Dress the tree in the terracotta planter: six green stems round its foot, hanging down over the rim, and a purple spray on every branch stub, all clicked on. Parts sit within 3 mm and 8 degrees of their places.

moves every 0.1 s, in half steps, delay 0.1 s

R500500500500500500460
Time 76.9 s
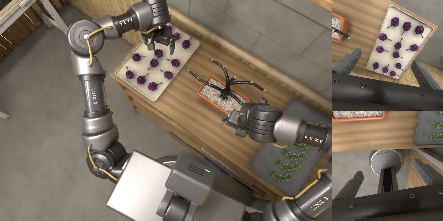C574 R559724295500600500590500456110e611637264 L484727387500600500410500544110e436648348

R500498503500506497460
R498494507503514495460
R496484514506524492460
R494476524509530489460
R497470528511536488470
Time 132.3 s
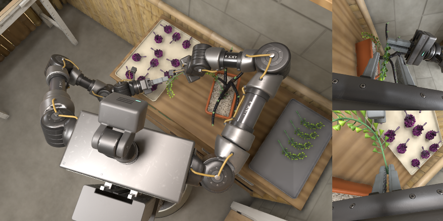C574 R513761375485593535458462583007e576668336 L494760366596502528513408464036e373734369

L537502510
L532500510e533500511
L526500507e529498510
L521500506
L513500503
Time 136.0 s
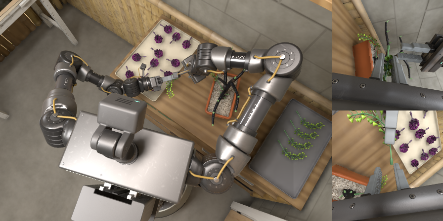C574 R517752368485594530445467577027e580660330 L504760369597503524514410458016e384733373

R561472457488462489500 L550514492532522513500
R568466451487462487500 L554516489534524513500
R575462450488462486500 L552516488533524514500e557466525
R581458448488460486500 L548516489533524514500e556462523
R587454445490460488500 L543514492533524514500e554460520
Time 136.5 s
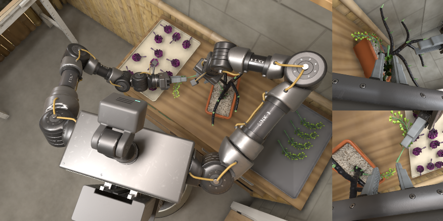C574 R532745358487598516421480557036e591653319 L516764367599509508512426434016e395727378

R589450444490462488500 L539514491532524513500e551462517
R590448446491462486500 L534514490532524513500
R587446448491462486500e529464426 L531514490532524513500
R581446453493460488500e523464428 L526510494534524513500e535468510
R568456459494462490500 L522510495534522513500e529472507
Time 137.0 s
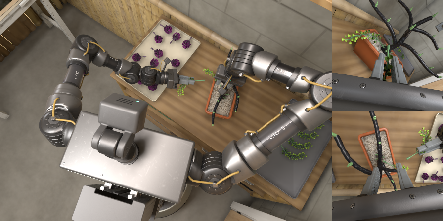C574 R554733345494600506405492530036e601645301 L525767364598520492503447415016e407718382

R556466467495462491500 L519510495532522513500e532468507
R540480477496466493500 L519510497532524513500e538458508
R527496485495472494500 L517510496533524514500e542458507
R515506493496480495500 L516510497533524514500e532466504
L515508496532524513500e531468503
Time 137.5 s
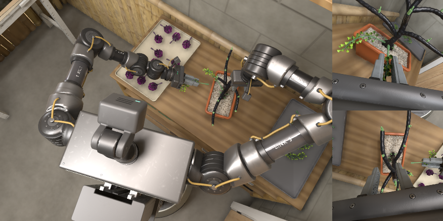C574 R566726337500600501400500501036e604641291 L530770363592534481490472404016e415710384

L516506500532522513500
L516508497532522513500
R502500499 L519510497527518511500
L522512495522516510500
L519508495514512507500
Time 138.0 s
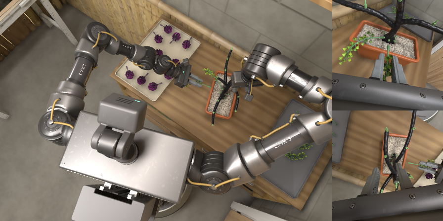C574 R567727337501600500400501496036e604641291 L534772363584548475474495404016e424701384

L512504498508506504500
hold
hold
hold
R498528501
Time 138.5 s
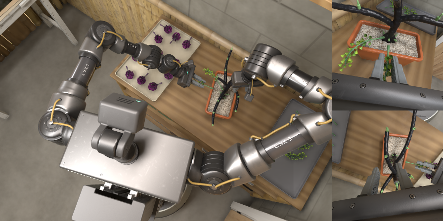C574 R567727337501600500400501497036e604641291 L536773362581553474469501405016e429699383

R498554501 L502500499
R498568501 L510506497
R501562502 L518510493498500501500
R500552500 L524512491
R499542498 L522510492
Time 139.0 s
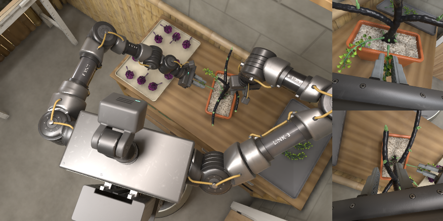C574 R567738338501600500400501496036e606648295 L538774362581553474469500405016e431700383

R499532498 L519508492
R499526498 L516506494
R500516500
hold
R500500500
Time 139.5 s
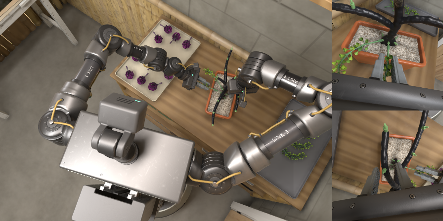C574 R566746337501600500400501497036e607653298 L542776360581553474469500405016e435702381

R499500498500500500464
hold
L500500500
hold
hold
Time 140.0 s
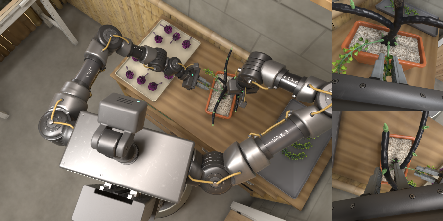C574 R567746337500600500400500497021e607653298 L542776360581553474469500405016e435702381

hold
hold
R497504500
R497508500
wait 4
L500500500
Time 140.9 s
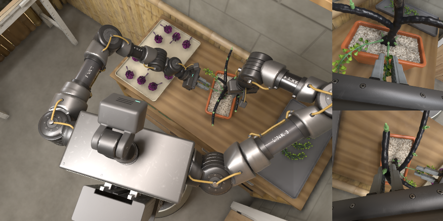C574 R567746337501600500400501496013e607653298 L542776360581553474469500405016e435702381

L503500500
L507502499500498500500
L509504498
L510506497
L510504497
L510504497
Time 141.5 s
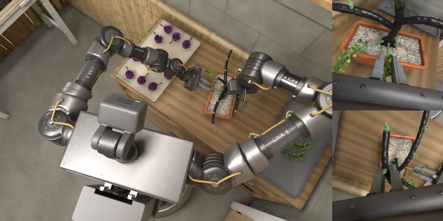C574 R567746337501600500400501496013e607653298 L544777359581553475470500405016e436703381

L512504498
L512506498
L510504497
L515506496
L517508496
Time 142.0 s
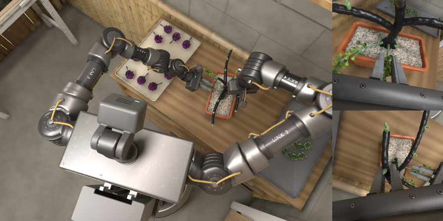C574 R567746337501600500400501496013e607653298 L546778359581553474470500405016e438704380

R501500502500500500500 L500500500500500500500
hold
hold
hold
hold
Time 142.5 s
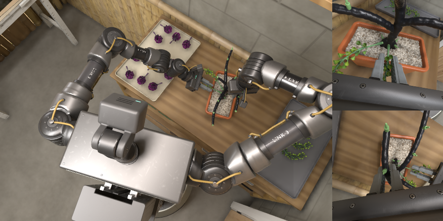C574 R567746337500600500400500496013e607653298 L546778359581553474469500405016e438704380

hold
L497500500
L494500502
hold
hold
R498500501500500500500 L498500501
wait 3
L500500500
hold
R498500501
hold
R498500501500500500523 L498500501500500500511
hold
hold
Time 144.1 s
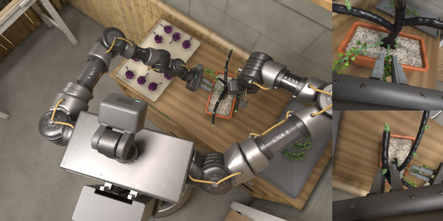C574 R567746337500600500400500496013e607653298 L546778359581553474469500405016e438704380

hold
hold
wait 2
R500476500 L483488504
R500440500 L453472513500498500500
R510412497 L436456520496494495500
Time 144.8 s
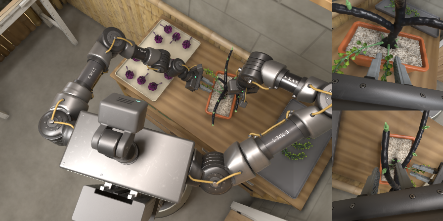C574 R567745337500600500400500496036e607653298 L545777359581553474469500405027e437704380

R527408488501498502500 L436448520490486488500
R555444475503496503500 L451452513483480480500
R581496463507494505491e550528406 L465460508479474478509
R595546457512494505500e557558400 L476470502478474477500
R593572456515492503500e559580399 L477474498476472478500
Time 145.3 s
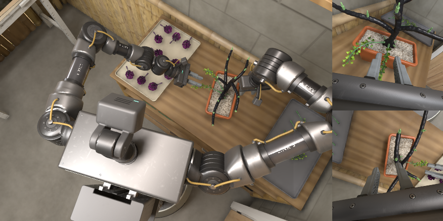C574 R575730334498600503400499494032e611649283 L532767363588542480481494402027e419703385

R581582456514490501500e549590409 L475480495476474478500
R571588457514488498500e541594409 L469482494475472476500
R566592458514488498500e529592410 L467488491475472476500
R565596459512488498500e523596413 L467490489476472478500
R566596455509488498500e514598418 L466494487476472478500
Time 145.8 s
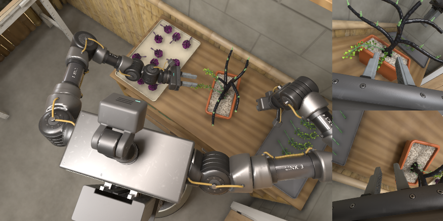C574 R595750324496599514401498485027e623669260 L526762362597523495501476403036e405717383

R567596452506488498500e505584425 L463496484476472478500
R568594451503486495500e500564435 L458500481474474478500
R567590452499486493500e497544453 L454502479475474479500
R570588447494484492500e497532469 L451506476475474479500
R574586446488484495500e496522485 L447508474474472478500
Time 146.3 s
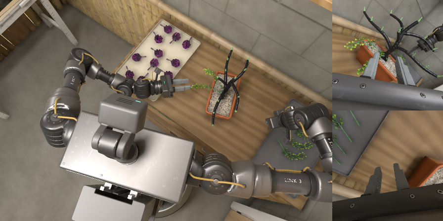C574 R611773312496598518403501474027e624687243 L517761358599507514516455412036e395735374

R576580444485486494500e500516503 L446508472474474478500e468582430
R574576446481486493500e502512522 L443510469474474478500e468578425
R562568453479488494500e504510533 L442508471474474478500e473572421
R547562466483492496500e504514539 L442510471474474478500
R529544481489496496500e502514530 L450504477475474479500
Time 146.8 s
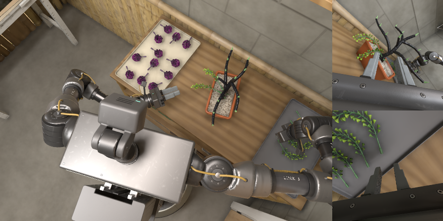C574 R627790301499600506407501464027e624691245 L505763352594497533523436427036e387754358

R514522491 L461500481478476480500
R503506500499498498500 L473498489480478483500
R500500500 L482498494482482484500
L490498501488486489500e502528459
Le501516473
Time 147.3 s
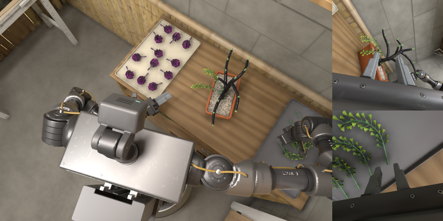C574 R632798297501600499408500460027e625693249 L495763348584491553524419447036e385767342

hold
hold
hold
R499516498
R499532498
R499540498
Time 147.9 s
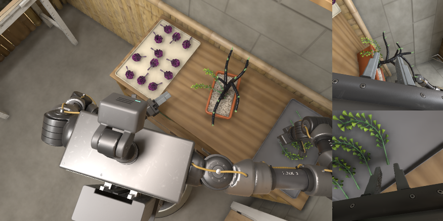C574 R632798297501600499408500461027e625693249 L494763348582490556524417450036e385769339

R500534500
R499528498
R499522498
R499520498
R501516502
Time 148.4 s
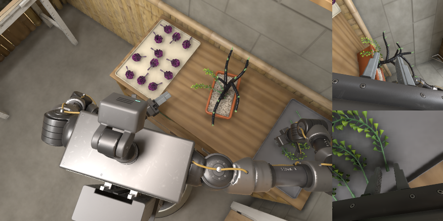C574 R632806297501600499408500461027e625695253 L494763348582490556524417450036e385769339

R500510500
hold
hold
R500498500500502500473
hold
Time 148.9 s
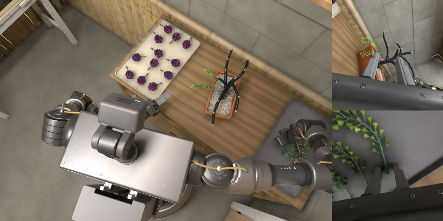C574 R632809297501600499408500461027e625696254 L494763348582490556524417450036e385769339

hold
hold
hold
hold
R500496500
R500476500
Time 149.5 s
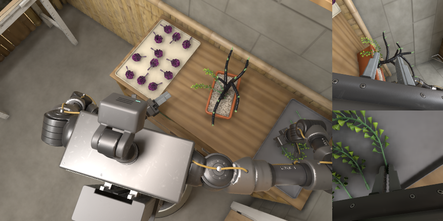C574 R632809297501600499408500461007e625696254 L494763348582490556524417450036e385769339

R496452501498502501500
R478430508494510502500
R459420519488520502500
R442414528483528504500
R433412532480532507500
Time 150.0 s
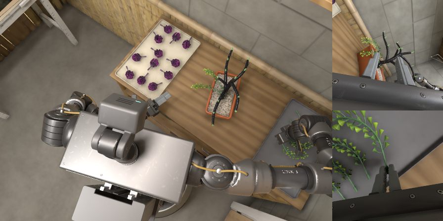C574 R629797298500600496406498467007e625693251 L494763348582490556524417450036e385769339

R427410535479534510500e501468557
R426408536481534511500e497454562
R429406536482534513500e494442562
R428404539483532514500e490440560
R428404539484532516500e488432551
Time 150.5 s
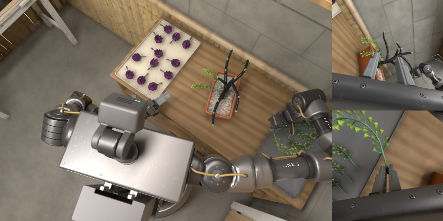C574 R612776306490598483401489494007e625684263 L494763348582490556524417450036e385768339

R428406539487530516500e484432547
R430404541490528516500e482428538
R430408541493526516500e483442530
R428410545494526515500e484446524
R426412546496526517500e483450520
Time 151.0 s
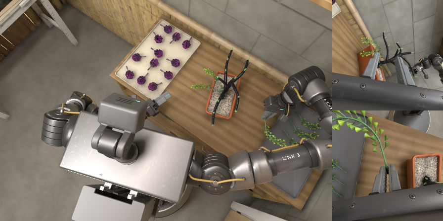C574 R596753316473594478405477519007e621669273 L494763348582490556524417450036e385769339

R425416550500524516500e484458516
R420422554503524516500
R415430558507524515500
R411442562510524512500
R406458565516522510500
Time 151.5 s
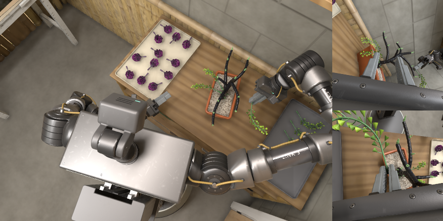C574 R577733328458590486414466538007e618660277 L494763348582490556524417450036e385769339

R402474569519522507500
R401494572521522503500
R401512572524522501500
R406532571526520497500
R409546569526520494500
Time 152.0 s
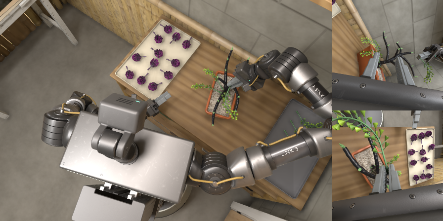C574 R554728344454589506423457547007e616661284 L494763348582490556524417450036e385769339

R415558563525520492500e470514580
R419568560524520491500e462518589
R424576556524520491500e456528594
R429580552522520489500e446536600
R435582547522520489500e442544598
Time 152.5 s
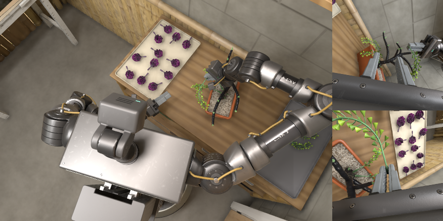C574 R534742359463588530428452550007e608665303 L494763348582490556524417450036e385769339

R441578542521520490500e433544595
R454564533516520494500e442540574
R471546524513520497500e456532553
R486524512e475522529
R497510503
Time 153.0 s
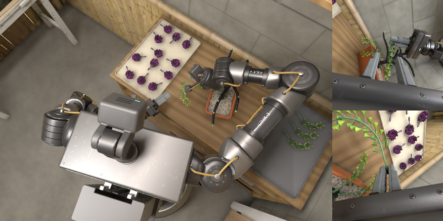C574 R521758368474584547434449555007e595674323 L494763348582490556524417450036e385769339

hold
hold
hold
L524496516
L548492530
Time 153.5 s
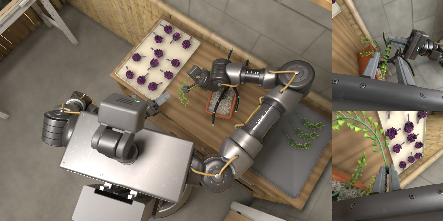C574 R521759369475584549435448556007e594675324 L494763348582490556524417450036e385769339

R500500500 L563488538
L559492537498502501500
L550492531
L540494529
L534494521
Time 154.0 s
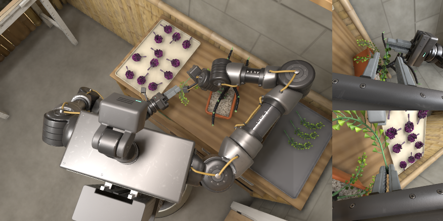C574 R521759369475584549435448556007e594675324 L506762355583490556524417450036e395767344

L528496521
L523496515e523492515
L519498513e519492513
R500500500500502500500 L511500507
hold
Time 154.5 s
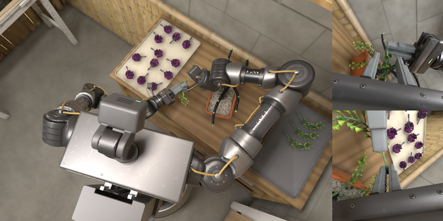C574 R521759369475584549435448556007e594675324 L513761360583490556524417450036e401765348

hold
L500498500500500500493
hold
L500500500500500500493
hold
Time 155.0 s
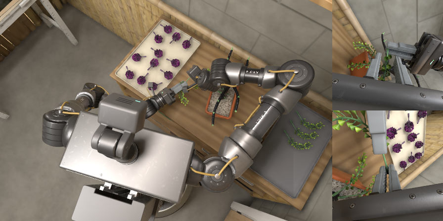C574 R521759369476584549435448556007e594675324 L514761360583490556524417450029e401765348

L499500498500500500493
hold
L500498500499500498493
hold
hold
